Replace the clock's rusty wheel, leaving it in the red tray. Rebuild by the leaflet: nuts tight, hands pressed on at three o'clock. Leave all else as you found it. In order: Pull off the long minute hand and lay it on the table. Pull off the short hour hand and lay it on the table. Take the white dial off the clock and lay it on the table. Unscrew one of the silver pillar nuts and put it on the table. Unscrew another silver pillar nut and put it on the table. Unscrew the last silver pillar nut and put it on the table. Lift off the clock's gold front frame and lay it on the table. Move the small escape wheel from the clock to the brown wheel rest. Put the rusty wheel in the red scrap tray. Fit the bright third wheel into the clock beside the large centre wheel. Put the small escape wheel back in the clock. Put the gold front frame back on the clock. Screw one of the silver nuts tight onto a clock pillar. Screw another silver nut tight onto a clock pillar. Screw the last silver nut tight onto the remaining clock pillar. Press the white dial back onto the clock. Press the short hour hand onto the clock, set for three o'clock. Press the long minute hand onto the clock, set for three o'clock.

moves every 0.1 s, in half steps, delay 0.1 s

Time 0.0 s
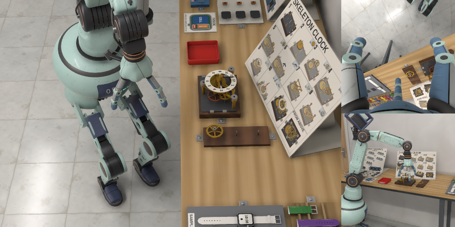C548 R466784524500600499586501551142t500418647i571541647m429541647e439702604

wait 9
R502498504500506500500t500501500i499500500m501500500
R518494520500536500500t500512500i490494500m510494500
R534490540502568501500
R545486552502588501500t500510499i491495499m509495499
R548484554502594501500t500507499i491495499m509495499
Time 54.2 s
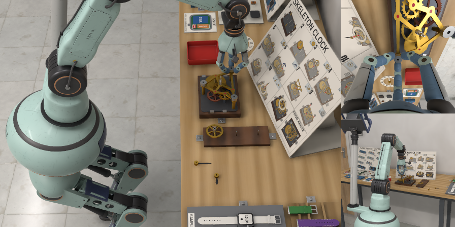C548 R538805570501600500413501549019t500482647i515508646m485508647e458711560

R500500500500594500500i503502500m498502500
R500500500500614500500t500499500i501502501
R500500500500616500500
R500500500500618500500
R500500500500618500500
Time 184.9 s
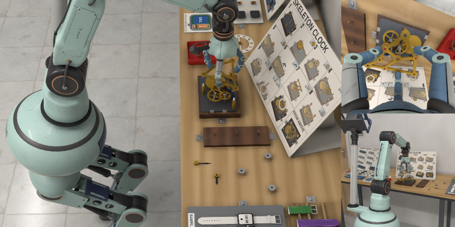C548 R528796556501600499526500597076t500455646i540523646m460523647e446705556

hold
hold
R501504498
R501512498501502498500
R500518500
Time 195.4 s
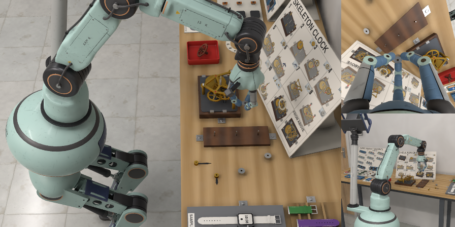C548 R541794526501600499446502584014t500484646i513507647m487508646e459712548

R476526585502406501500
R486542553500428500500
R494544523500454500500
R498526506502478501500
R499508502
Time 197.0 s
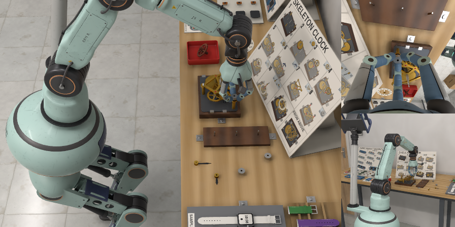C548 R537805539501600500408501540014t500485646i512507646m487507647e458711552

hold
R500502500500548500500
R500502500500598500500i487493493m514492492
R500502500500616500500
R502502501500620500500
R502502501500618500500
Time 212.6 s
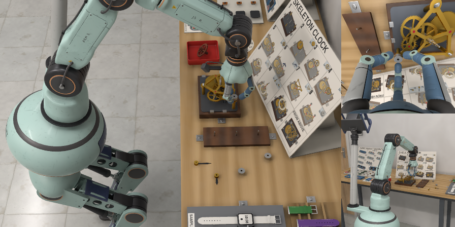C548 R537805539501600500536500593025t500479647i518510646m482510646e458711552

R500500500500384500500
R500500500500384500500
R500500500500384500500t500505500i496498500m504498500
R500500500500384500500
R500500500500392500500t500505500m504498500
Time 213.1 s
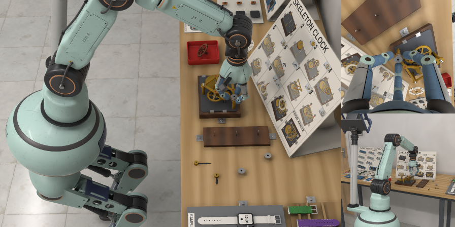C548 R537806539501600500425501566020t500483647i516509646m484509647e458711552

R500500500500430500500t500505500i496498500m504497500
Rt500501500i496498500m500500499
Rt500503498i497498498m504498498
R500500500500500500500t500507496i493495495m509495495
Rt500510495i490493494m513493494
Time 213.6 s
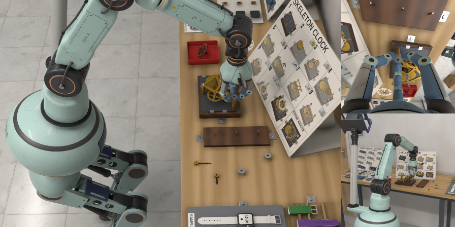C548 R537806539500600500408500540015t500485646i513508646m486508646e458711552

R500500500500508500500t500508496i492494495m510495495
R500500500500550500500
R500500500500594500500
R500500500500612500500t500508496i491494495m509493495
R500498500500616500500t500509496i489494494m510492494
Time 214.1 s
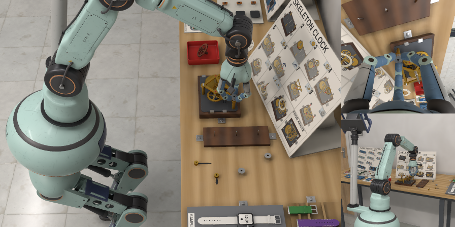C548 R537806539501600500456500590014t500485646i514507646m487509646e458711552

R500498500500616500500t500510495i488493493m511491493
R500500500500616500500
R500500500500616500500m511491493
R500498500500618500500
R500498500500618500500
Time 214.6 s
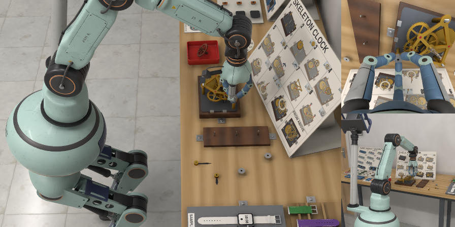C548 R537806539501600500561499579014t500485646i514507646m488508646e458711552

R500500500500616500500
R500500500500616500500
R500498500500616500500t500511495i488494494m510490494
R500498500500618500500
R500500500500616500500
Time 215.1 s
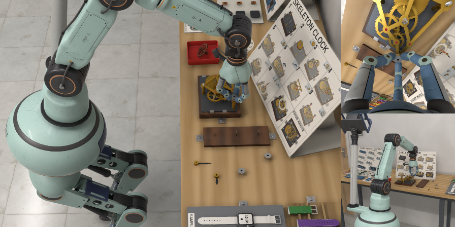C548 R537806539501600499600499491014t500485646i513508646m487508646e458711552

R500500500500618500500
R500498500500618500500
R500498500501618498500
R500500500501618498500
R500500500500616500500
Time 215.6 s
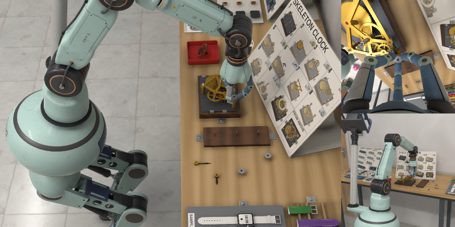C548 R537806539501600499535499406014t500485646i513508646m487507646e458711552

R500500500500616500500
R500498500500616500500
R500498500500616500500
R500500500500618500500
R500500500500618500500t500508496i492494495m508493495
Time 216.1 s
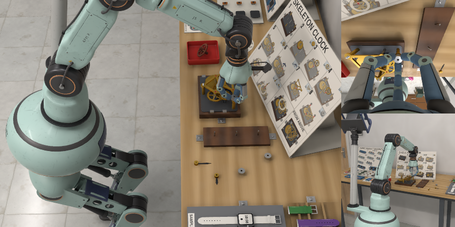C548 R537806539500600500431500428014t500485646i513508646m487508646e458711552

R500500500500616500500t500503499i497498499m503498499
R500500500500608500500t500499500i501501500m499500500
R500500500499566502500t500497500i503502500m497501500
R500500500499516502500t500496500i503502500m496501500
R500500500500454500500
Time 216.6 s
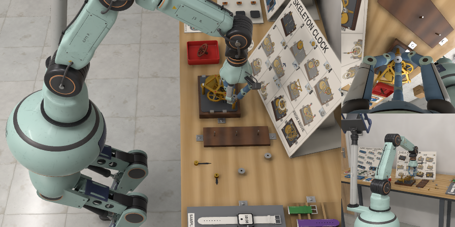C548 R537806539500600500401500487021t500481647i516510646m483509646e458711552

R500500500500406500500t500498500m498501500
R500500500500386500500t500498500m499501500
R500500500501382498500i501500500
R500500500501384498500
R500500500500384500500
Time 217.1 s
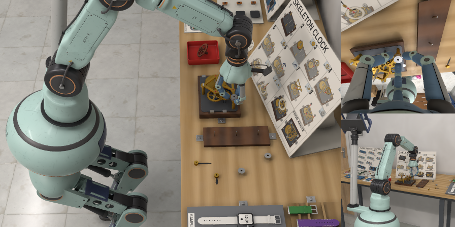C548 R537806539501600500455500411025t500479647i517510646m482510647e458711552

R500500500500382500500
R500500500500384500500i501501501
R500500500500382500500
R500500500500382500500
R500500500500384500500
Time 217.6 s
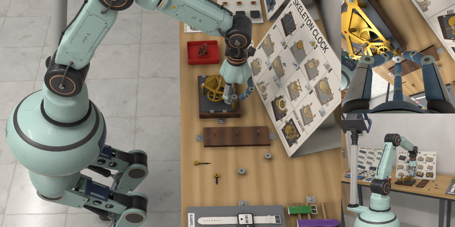C548 R537806539501600499561499421026t500479647i518511647m482510647e458711552

R500500500500386500500
R500500500500382500500
R500500500500382500500
R500500500500382500500
R500500500499384502500
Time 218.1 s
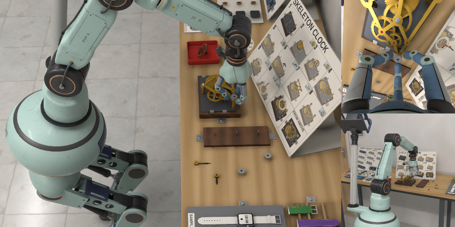C548 R537806539502600500598499520026t500479647i518511647m482510647e457711552

R500500500499384502500
R500500500500384500500
R500500500500384500500
R500500500500384500500
R500500500500384500500
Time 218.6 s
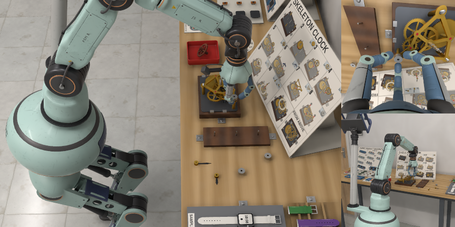C548 R537806539501600500525500597026t500479647i518511647m482510647e458711552

R500500500500384500500
R500500500500382500500
R500500500500384500500t500505500i495497500m504498500
R500500500500384500500
R500500500500392500500t500505500i495497500m504498500
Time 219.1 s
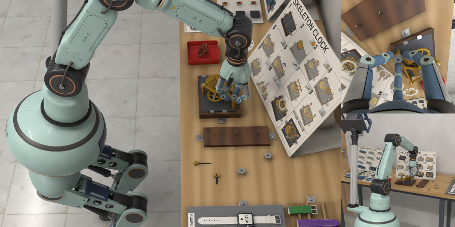C548 R537806539501600500424500565020t500483647i515509647m484509647e458711552

R500500500500432500500t500505500i495497499m505497500
Rt500501500i499499499
R500500500501496498500t500503498i496497497m503498498
Rt500507496i491493495m509496495
Rt500509496i489492494m510495494
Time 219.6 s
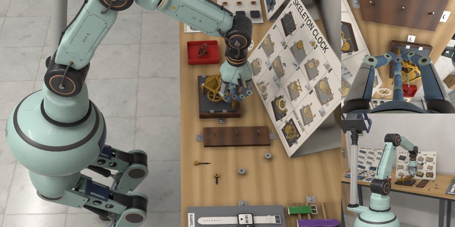C548 R537806539501600500408501539015t500484646i513509647m486508647e458711552

R500500500499510502500t500509496i488492494m511494494
R500500500499550502500t500509496i488492493m512493493
R502500501500594500500t500510495i488492493
R500498500500614500500i486492493m512492493
R500498500500618500500t500512494i484491491m513490492
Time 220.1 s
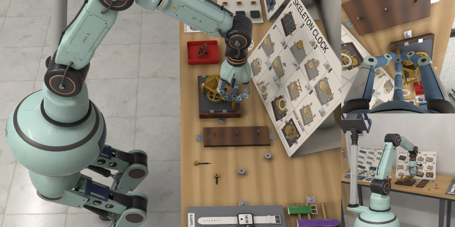C548 R537806539501600500447500585014t500485646i513507647m488508646e458711552

R500500500500616500500t500513494i483490490m515489491
R500500500500616500500t500514493i482490489m515489490
R500498500500616500500
R500498500500618500500m515488490
R500500500500616500500
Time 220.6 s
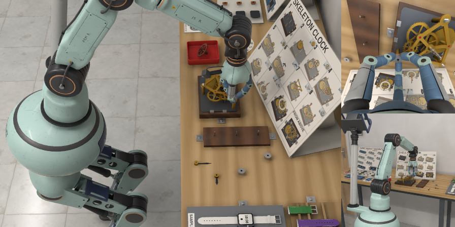C548 R537806539501600500553500585013t500485646i512508647m488508646e458711552

R500500500500616500500
R500498500500616500500
R500498500500618500500
R498500499500616500500
R498500499500616500500
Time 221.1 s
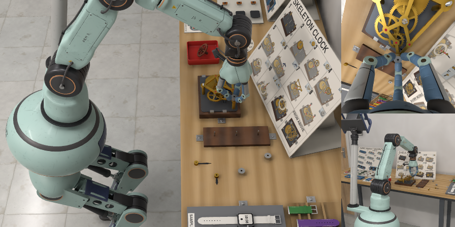C548 R537806539501600499600499490013t500485646i512508646m488508646e458711552

R500498500500616500500
R500498500500616500500
R500500500500618500500
R500500500500618500500
R500498500500618500500m514487490
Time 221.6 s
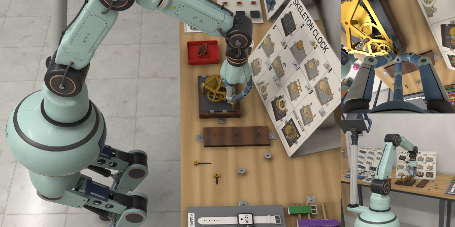C548 R537806539500600499536499407013t500485646i512508646m488508646e458711552

R500498500500618500500
R500498500498618499500
R500498500498616499500
R499500502500618500500
R500500500500618500500
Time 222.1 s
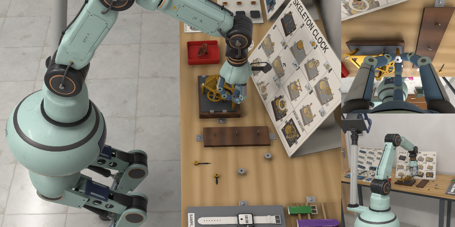C548 R537806539500600500431500428013t500485646i512508646m488508646e458711552

R500498500500616500500
R500498500500608500500
R500500500500566500500t500510496i488494494m508489494
R500500500498524499500m508488494
Rt500512494i485495492m509486492
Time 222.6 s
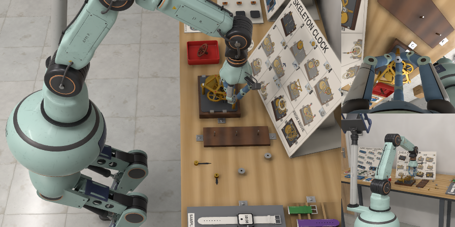C548 R537806539501600500400501494014t500485647i514506647m489509646e458711552

Rt500513493i483494491m511485491
Rt500511495i486495493m509488493
Rt500503499i495498498m503496498
Rt500499500i501500500m499501500
Rt500497500i503502500m497501500
Rt500495500i504503500m495502500
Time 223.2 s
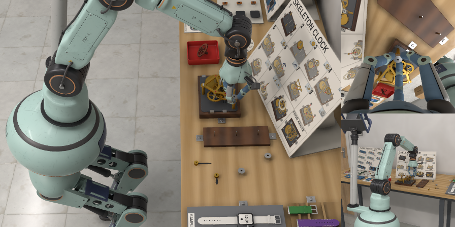C548 R537806539501600500400501494019t500482647i516507647m487511646e458711552

R500500500t500493500i506505500m493502500
Rt500495500i504504500m494501500
Rt500498500i502503500
Ri500501500
Rm500499501
hold
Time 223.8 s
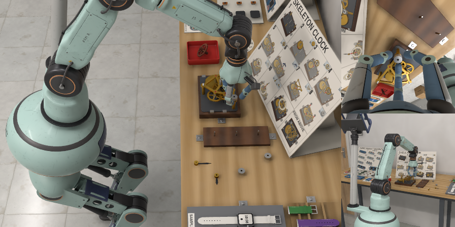C548 R537806539501600500400501494029t500477647i520511647m481511647e458711552

Rm500499500
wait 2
R500466493500480500500t500499500i501501500m499501500
R501434481500458500500
R501440452500436500500
R502464422500420500500
R502482405502414501500
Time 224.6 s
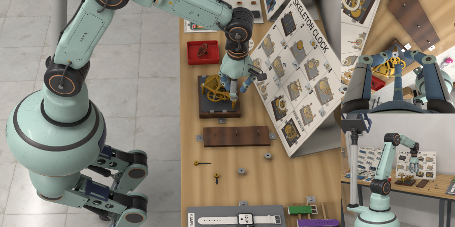C548 R537795532501600500409501458032t500476647i521512647m480512647e456710549

R500494401500412500500
R501502402498412499500
R501502402498412499500
R501500399500412500500
R501502402500414500500
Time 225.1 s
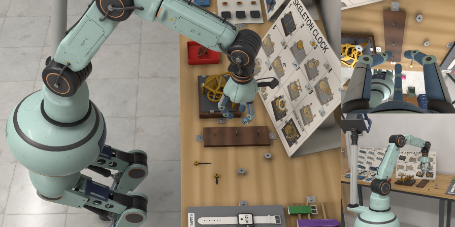C548 R537794504501600500471500404032t500476647i521512647m480512647e461715539

R502514405498412499500
R501530413498412499500
R500556435498412499500
R501580462498414499500
R500582486498422499500
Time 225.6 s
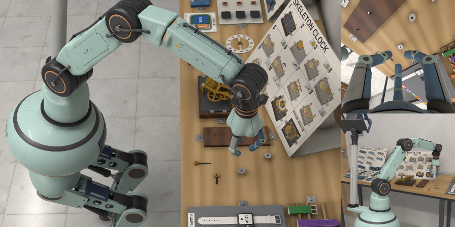C548 R538803482501600500551500414032t500476647i521512647m480512647e468723528

R499572497498434499500
R499540502498462499500
R500514500
hold
hold
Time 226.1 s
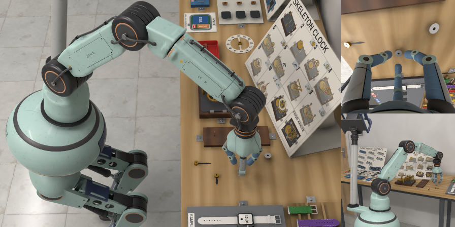C548 R538815481501600499580499440032t500476647i521512647m480512647e470725527

hold
R502516501
R503530499
R501532498
R500526500
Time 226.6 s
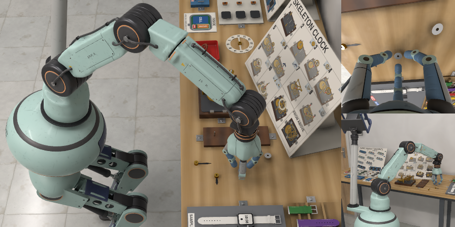C548 R538820481501600499580499440032t500476647i521512647m480512647e471727526

R500516500
hold
hold
Rt500506500i495497500m504497500
hold
Rt500506500i495497500m504497500
